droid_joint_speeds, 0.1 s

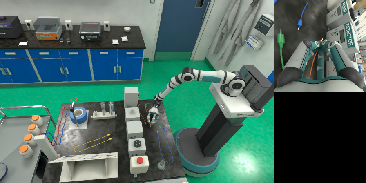R joints 21 90 68 -97 -66 115, 658 14 55, 37 83 -43, 91 -41 -2, 8, tips 0 -12 146, 10 -3 146, 8 10 146, -5 11 146, -11 -6 146. Torso joints 858. Base. Camera 967 848 1330, -12 -70 -71, -99 10 8

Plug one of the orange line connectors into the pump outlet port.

[-0.34, -0.06, 0.75, 1.61, -0.23, -0.76, 1.00, 0.000, 0.000, 0.000, 0.000, 0.000, 0.000, 0.000, 0.000, 0.000, 0.000, 0.000, 0.000, 0.000, 0.000, 0.000, 0.001, 0.000, 0.000, 0.00]
